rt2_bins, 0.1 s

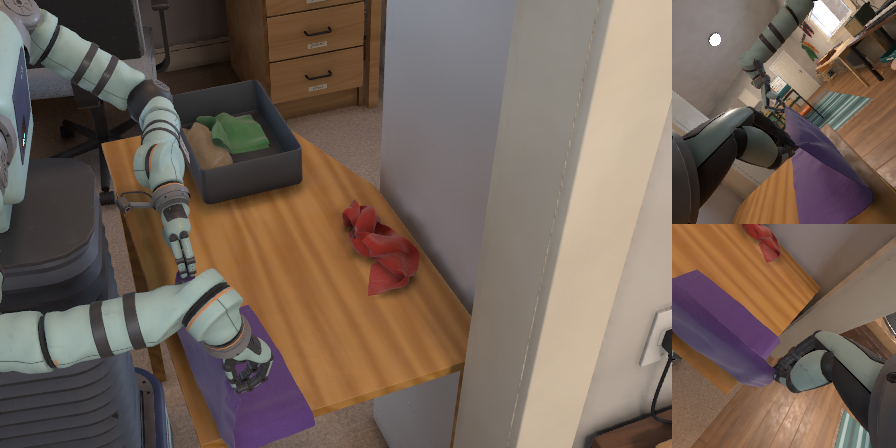R 391 -522 939, -34 3 -94, 92 19 -33, 0, tips 12 39 102, 17 44 105, 4 42 103. L 335 -258 929, 10 -50 -86, -17 84 -51, 0, tips 13 -39 102, 17 -45 104, 4 -45 104. Base. Camera 367 -1332 1877, 16 76 -63, 98 -20 0

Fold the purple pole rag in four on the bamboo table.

0 134 130 126 129 132 128 255 128 128 128 128 128 128 128 128 128 133 128 126 126 128 129 255 128 128 128 128 128 128 128 128 128 128 128 128
